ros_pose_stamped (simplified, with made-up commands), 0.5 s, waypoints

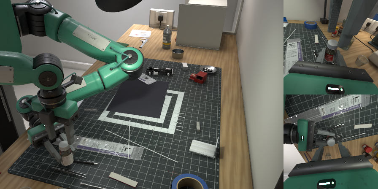R 544 180 898, 0 0 -100, 75 66 0, 51. L 541 181 829, 92 26 -30, 28 -96 0, 35. Camera 1121 107 1388, -73 42 -54, 49 87 1
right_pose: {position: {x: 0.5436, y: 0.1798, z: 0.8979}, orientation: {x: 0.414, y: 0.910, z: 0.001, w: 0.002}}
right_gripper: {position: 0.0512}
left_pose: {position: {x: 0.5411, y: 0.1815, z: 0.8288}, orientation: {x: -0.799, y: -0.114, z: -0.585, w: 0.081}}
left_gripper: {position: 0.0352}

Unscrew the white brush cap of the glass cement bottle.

right_pose: {position: {x: 0.5449, y: 0.1802, z: 0.8729}, orientation: {x: 0.414, y: 0.910, z: 0.002, w: 0.002}}
left_pose: {position: {x: 0.5411, y: 0.1813, z: 0.8290}, orientation: {x: -0.799, y: -0.114, z: -0.585, w: 0.081}}
left_gripper: {position: 0.0280}
